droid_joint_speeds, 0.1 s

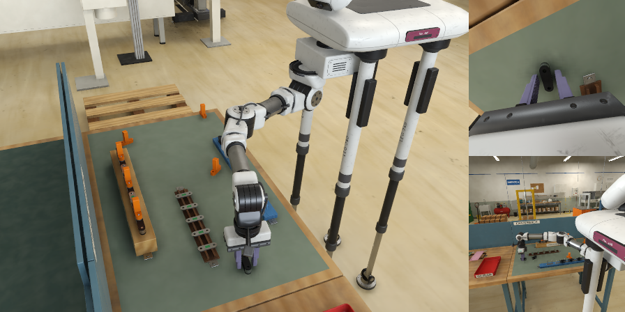R joints -20 95 -93 56 -84 90 -5, 683 499 879, 0 0 -100, 99 -15 0, 32. Torso joints 588. Base. Camera 997 1178 1738, -31 -76 -57, -93 37 1

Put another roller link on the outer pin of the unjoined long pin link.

[-0.02, -0.01, -0.01, -0.02, -0.01, -0.01, -0.01, 0.71, 0.000, 0.000, 0.000, 0.00]
